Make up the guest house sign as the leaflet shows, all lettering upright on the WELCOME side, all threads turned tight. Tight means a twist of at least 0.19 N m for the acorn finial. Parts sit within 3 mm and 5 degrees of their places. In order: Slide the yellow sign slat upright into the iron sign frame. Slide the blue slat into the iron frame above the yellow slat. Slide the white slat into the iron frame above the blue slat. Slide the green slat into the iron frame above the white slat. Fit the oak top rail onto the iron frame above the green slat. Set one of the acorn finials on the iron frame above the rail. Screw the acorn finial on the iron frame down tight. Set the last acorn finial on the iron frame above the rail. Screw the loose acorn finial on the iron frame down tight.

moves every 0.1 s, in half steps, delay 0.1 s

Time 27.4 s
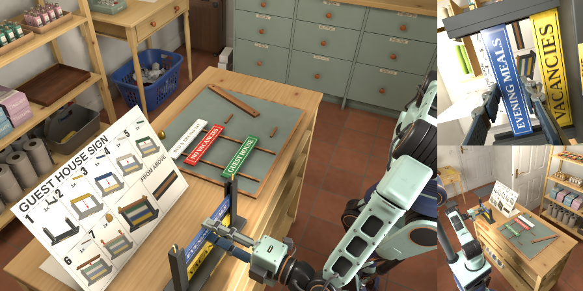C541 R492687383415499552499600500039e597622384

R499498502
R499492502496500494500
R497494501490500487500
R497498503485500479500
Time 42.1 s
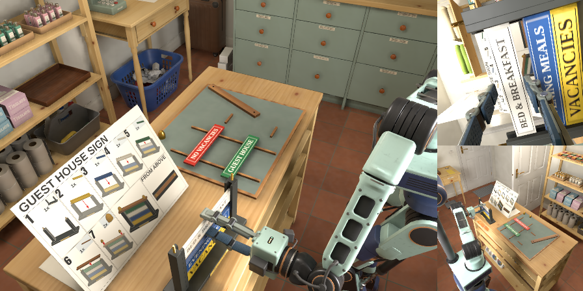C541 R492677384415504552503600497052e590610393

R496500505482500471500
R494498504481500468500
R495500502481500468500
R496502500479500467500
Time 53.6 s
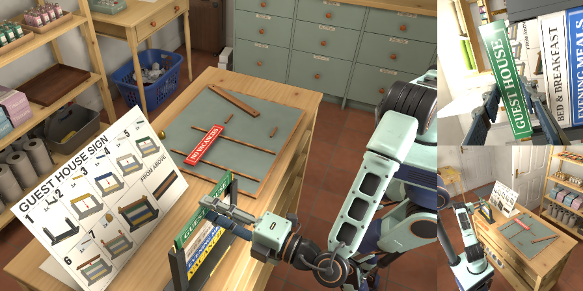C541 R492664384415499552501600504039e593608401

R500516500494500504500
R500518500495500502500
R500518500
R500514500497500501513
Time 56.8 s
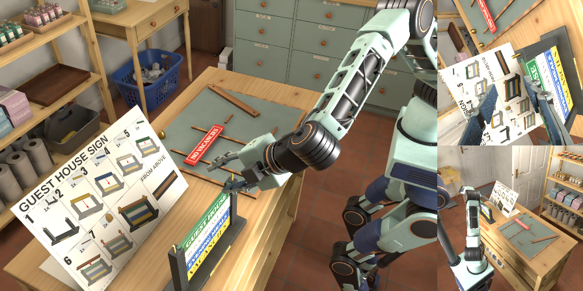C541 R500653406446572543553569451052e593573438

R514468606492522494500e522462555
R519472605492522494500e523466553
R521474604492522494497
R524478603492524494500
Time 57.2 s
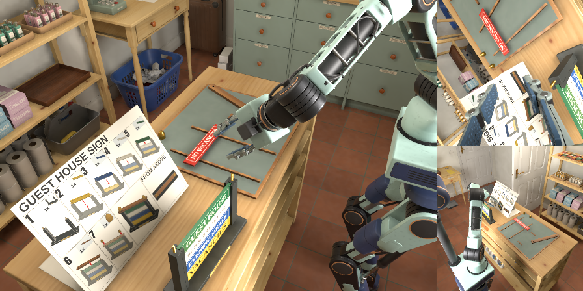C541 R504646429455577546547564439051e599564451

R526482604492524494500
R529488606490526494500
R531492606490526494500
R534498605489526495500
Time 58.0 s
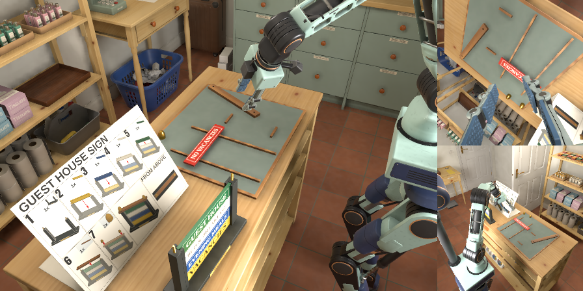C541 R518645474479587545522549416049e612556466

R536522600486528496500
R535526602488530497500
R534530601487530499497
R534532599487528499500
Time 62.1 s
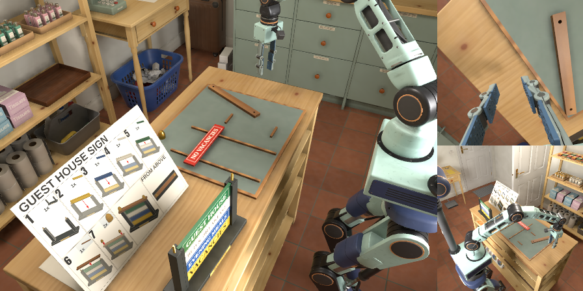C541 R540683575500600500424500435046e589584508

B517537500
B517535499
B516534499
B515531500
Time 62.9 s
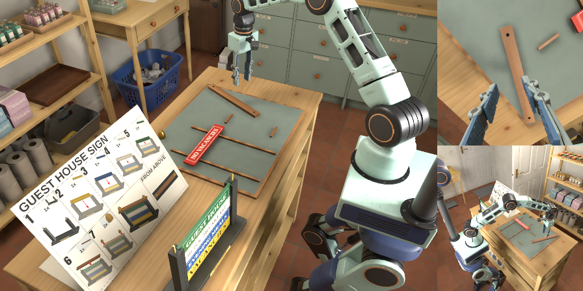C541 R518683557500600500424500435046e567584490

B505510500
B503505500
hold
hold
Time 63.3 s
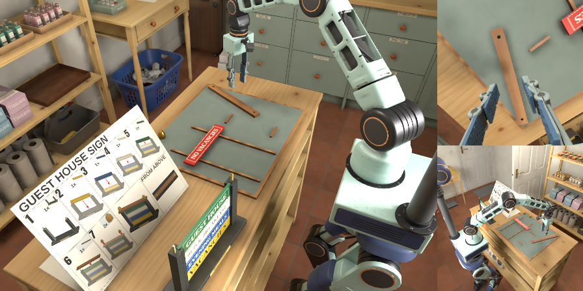C541 R515683555500600500424500435046e564584488

hold
hold
R500502500
R503514499
R505532498
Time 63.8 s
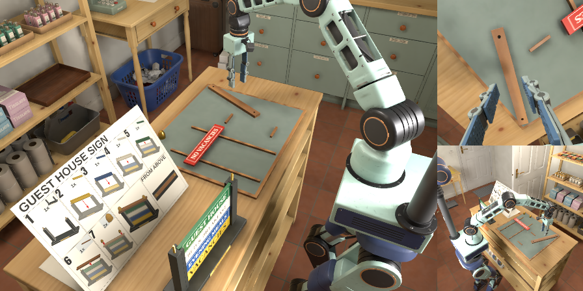C541 R515684555500600500424500435046e564584488

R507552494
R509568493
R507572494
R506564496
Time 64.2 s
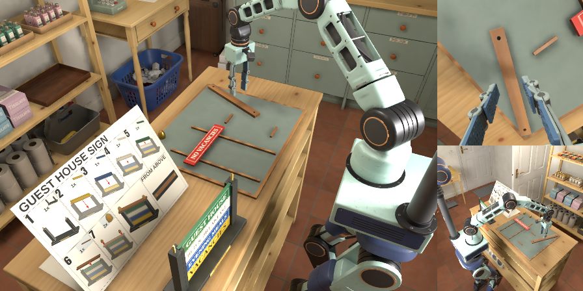C541 R517696554500600500424500435046e563588491

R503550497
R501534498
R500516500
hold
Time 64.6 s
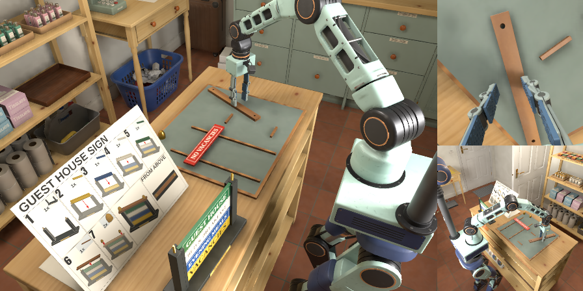C541 R517704553499600500424499435046e562590492

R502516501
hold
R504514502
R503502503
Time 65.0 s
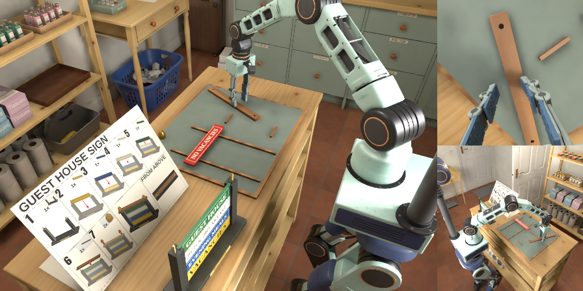C541 R517704553499600499424498435046e563591492

R504490502
R501474492
R500462480503500497500
R499472476
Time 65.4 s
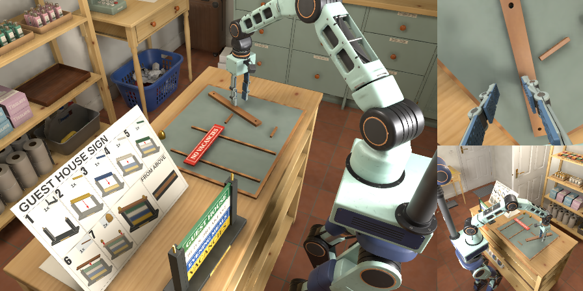C541 R517700552500600500424500435046e563587489

R499490478
R499500487499500497500
hold
R500500500
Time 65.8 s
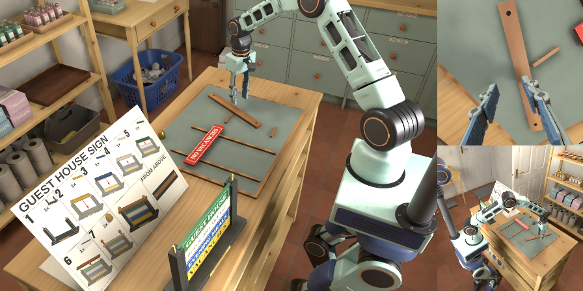C541 R517698548501600501424501435046e563584487

hold
hold
hold
R500502489
R499504476
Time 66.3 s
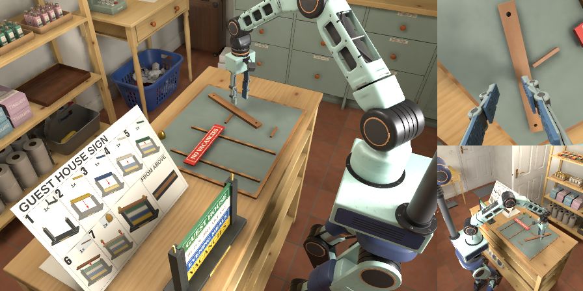C541 R517698548501600501424501435046e563584487

R500504459499502502500
R501510451
R502522460
R501534472
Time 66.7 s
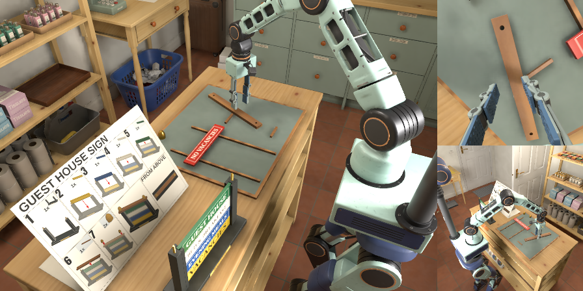C541 R517700540500600500424501435046e563580483

R501532487
R500524496
R500514500
hold
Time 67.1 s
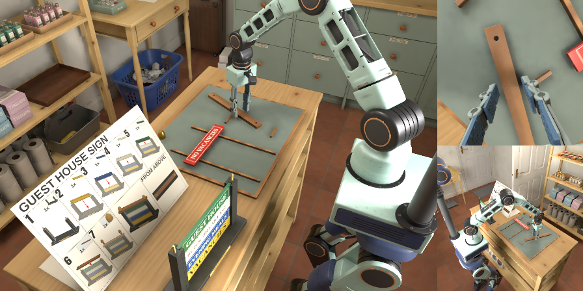C541 R517704537500600500424500435046e562581484

hold
hold
R501502503
R504494502
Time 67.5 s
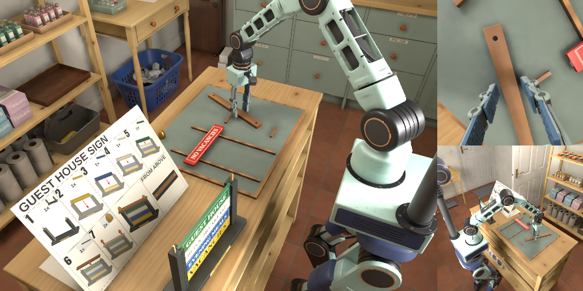C541 R517704537499600500424499435046e562581484

R509494493501500498500
R514496486
R511502489
R503510497
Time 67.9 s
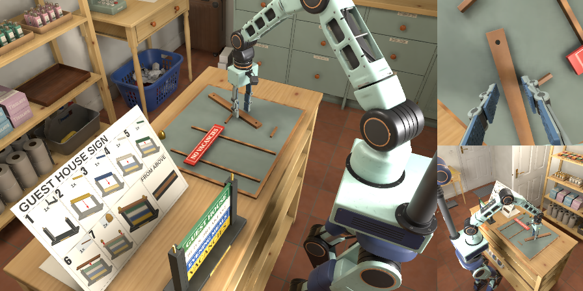C541 R519704535500600500424500435046e563579483

R500512500
R500508500
hold
hold
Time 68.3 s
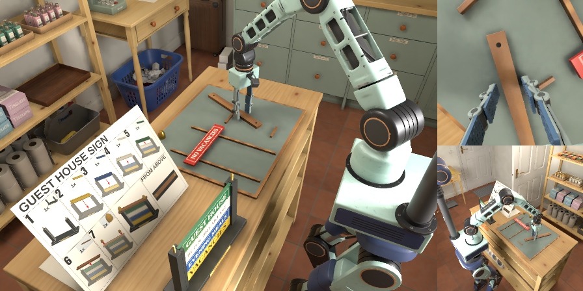C541 R519706535500600500424500435046e563580483

hold
R500500500500500500475
hold
hold
hold
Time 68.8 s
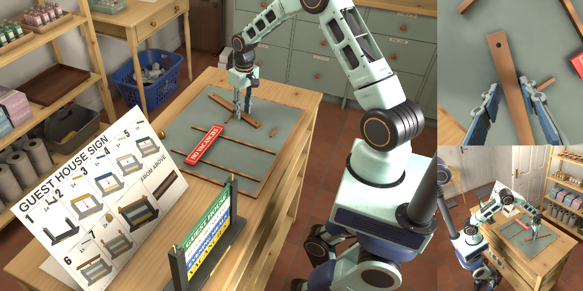C541 R519706535500600500424500435030e563580483

hold
hold
R500492500
R500476500
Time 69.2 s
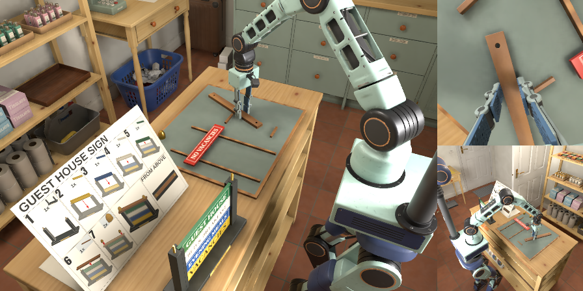C541 R519705535500600500424500435029e563579483

R496456494500502500500
R491438481500504500500
R481436457500508500500
R471450429500514500500
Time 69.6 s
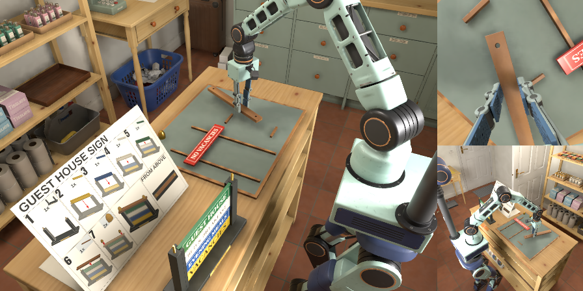C541 R517693531500600500422500438029e565573477

R464466411500520500500
R463472402498520499500
R467474402498520499500
R469474403498522499500
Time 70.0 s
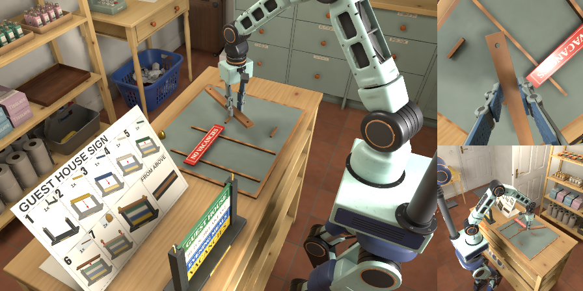C541 R510687510500600501413500450029e563565463

R472474401498522499500
R475474400498522499500
R475474399500524500500e512476451
R476472401500524500500
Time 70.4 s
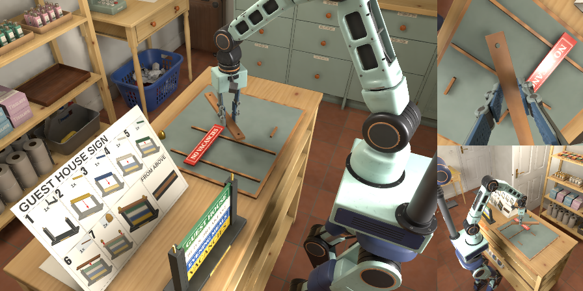C541 R504681489500600501406500466029e565559451

R476470401498524499500
R475470400497524501500
R475470400498526499500
R475470400500526500500
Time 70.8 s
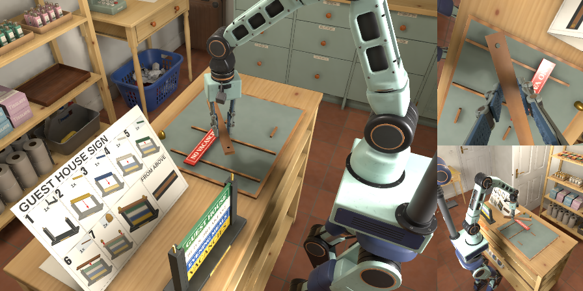C541 R499675467500600500401500484029e567556441

R469468403500526500500
R468470406497526501500
R466470405497526501500
R466470405498526499500
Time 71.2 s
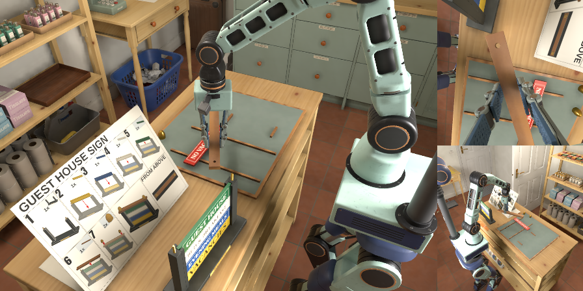C541 R492668446500600500400500504029e568554434

R462470404500524500500
R462472404500524500500
R462472404498524499500
R462472404498524499500
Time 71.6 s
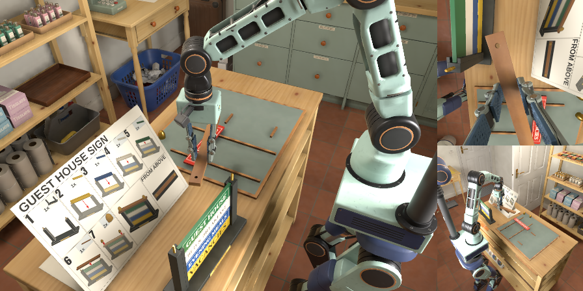C541 R484662425500600500403500522029e564555428

R464474405500522500500
R467476404499522502500
R470474401499522502500
R470474401500520500500
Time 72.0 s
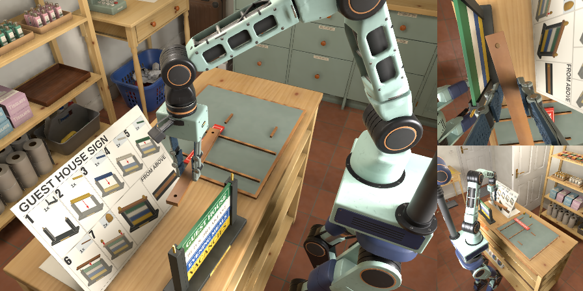C541 R477656404500600500408500539029e559558421

R475478405500518500500
R479482415497516501500
R485484433497514501500
R491488455500510500500
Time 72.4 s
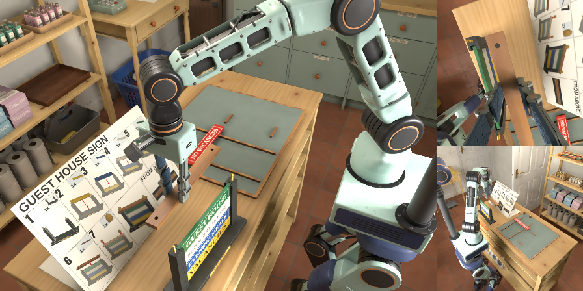C541 R473652386500600500413500550029e553562414

R494494474
hold
hold
hold
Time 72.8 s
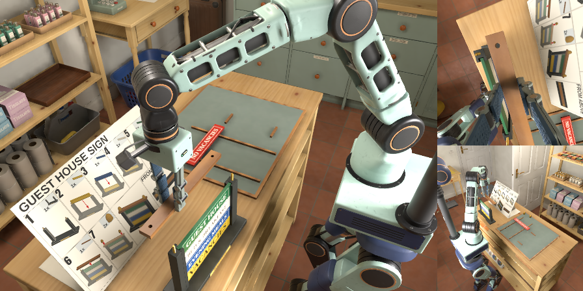C541 R472651382500600500414500552029e552563412

R500498500500502500500
hold
R500500500500500500500
R507500499
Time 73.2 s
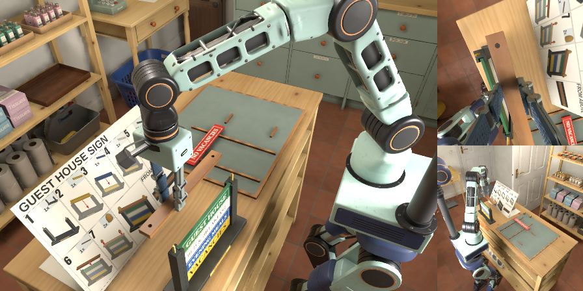C541 R472651382500600500415500552029e552563412

R516502494
R529502484
R540504478
R542506477500502500500
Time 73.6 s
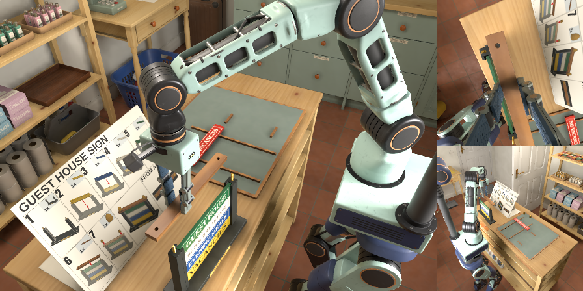C541 R477652379499600500415500552029e557560412

R536510481501502498500
R524514489
R511516494
R505510498
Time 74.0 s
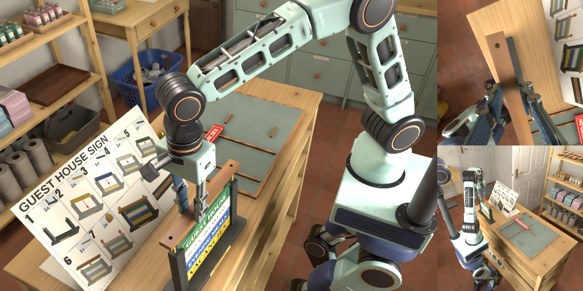C541 R483654376500600500415500553029e559559411

hold
R500500500
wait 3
R500502500
R500506500
R500510500
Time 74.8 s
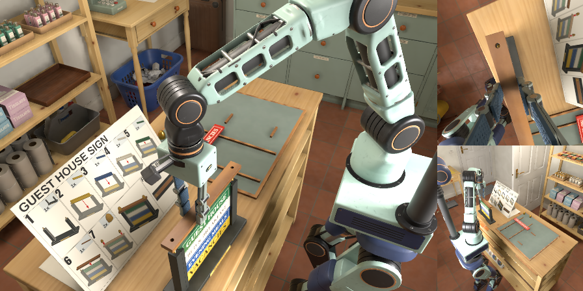C541 R483655376500600500415500553029e559559411

R500512500
R500512500
R500510500
R500510500
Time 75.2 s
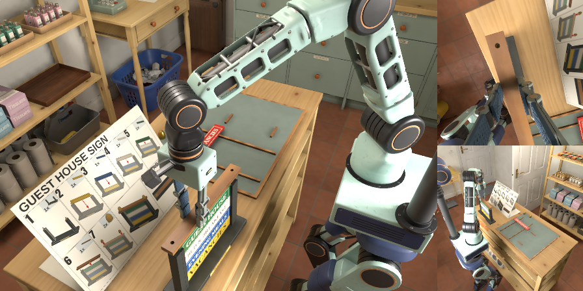C541 R483658376500600500415500553029e558559411

R500512500
R500512500
R502510501
R502510501
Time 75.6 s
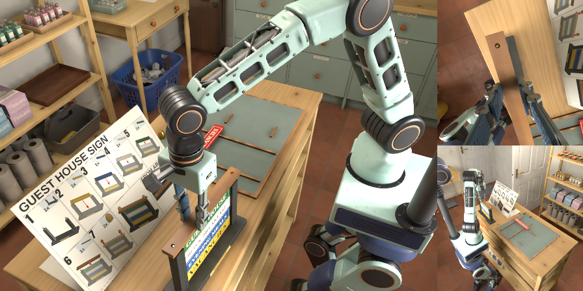C541 R483660376500600500415500553029e558560411

R500510500
R500510500
R500510500
R500512500
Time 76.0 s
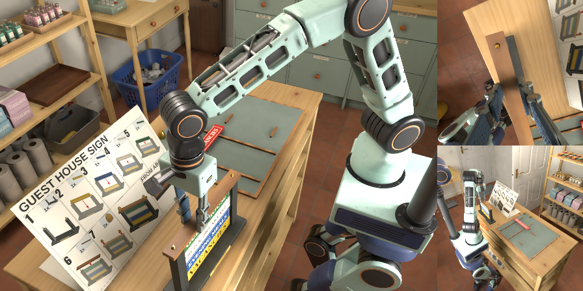C541 R483663376500600500415500553029e557560410

R500510500
R500500500
hold
hold
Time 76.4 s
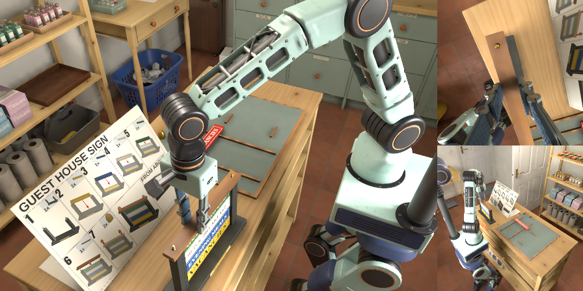C541 R483663376500600500415500553029e557560410

hold
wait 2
R500500500500502500515
hold
hold
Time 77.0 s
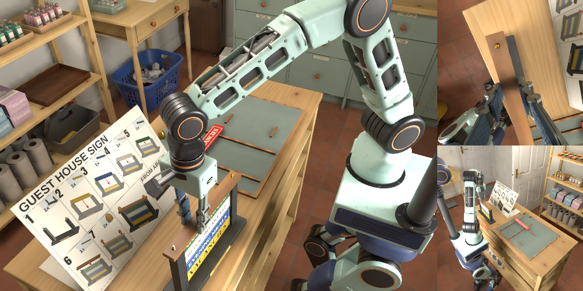C541 R483663376500600500416500554034e557560410

hold
R499494502
R499478502
R500462511
